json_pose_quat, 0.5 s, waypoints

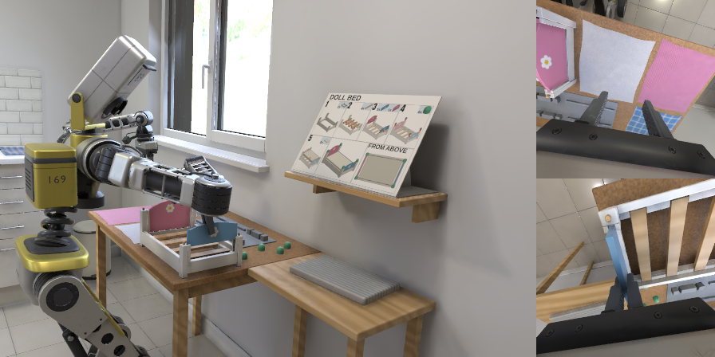R 340 -213 139, 26 0 -97, 0 100 0, 7. L 348 320 242, 9 0 -100, -1 100 0, 60. Base. Camera -316 -1362 547, 60 78 -18, 80 -60 6
{"right": {"position": [0.340, -0.213, 0.139], "rotation": [0.129, 0.000, 0.992, -0.001], "gripper": 0.007}, "left": {"position": [0.348, 0.320, 0.242], "rotation": [0.044, -0.006, 0.999, 0.000], "gripper": 0.060}, "base": [0.000, 0.000, 0.000]}

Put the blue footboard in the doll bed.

{"right": {"position": [0.340, -0.213, 0.131], "rotation": [0.130, 0.000, 0.992, 0.000], "gripper": 0.000}, "left": {"rotation": [0.045, -0.006, 0.999, 0.000]}}
